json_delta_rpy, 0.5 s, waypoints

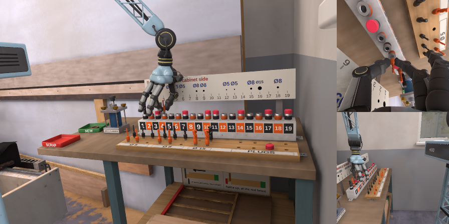R 608 -372 126, 9 15 -98, -72 69 5, 7, tips 0 -17 174, 30 95 176, 0 13 177, -30 95 176. Base. Camera -398 -556 311, 97 16 -20, 14 -98 -10

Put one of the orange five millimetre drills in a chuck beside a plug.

{"arm": {"position": {"x": 0.0, "y": -0.4, "z": -11.5}, "rotation": {"roll": 0.7, "pitch": 0.8, "yaw": 0.3}, "grip": 0.00, "thumb": {"thumb_x": 0.0, "thumb_y": 22.6, "thumb_z": -11.1}, "index": {"index_x": 0.0, "index_y": -0.3, "index_z": 0.1}, "middle": {"middle_x": 0.0, "middle_y": -35.7, "middle_z": -20.6}, "ring": {"ring_x": 0.0, "ring_y": 0.3, "ring_z": -0.1}}}
